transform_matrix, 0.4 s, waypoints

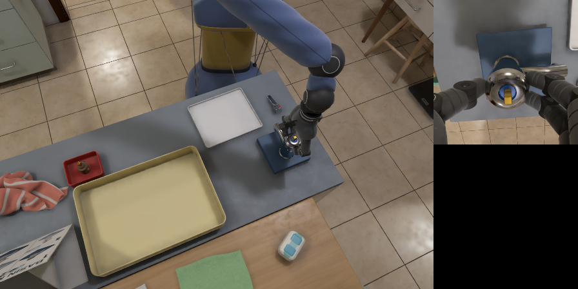R 793 152 931, 0 1 -100, -97 -23 0, 49, tips 0 -36 175, 15 35 177, -15 36 178. Camera 1245 -154 1872, -42 4 -90, 2 100 4
matrix: 0.228 -0.974 -0.001 0.793 -0.974 -0.228 0.009 0.152 -0.009 -0.001 -1.000 0.931; gripper: 0.049; thumb: 0.000 -0.036 0.175; index: 0.015 0.035 0.177; middle: -0.015 0.036 0.178

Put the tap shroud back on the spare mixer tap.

matrix: 0.229 -0.973 0.000 0.793 -0.973 -0.229 0.007 0.152 -0.007 -0.001 -1.000 0.934; gripper: 0.035; thumb: 0.000 -0.004 0.164; index: 0.015 0.009 0.170; middle: -0.015 0.009 0.170
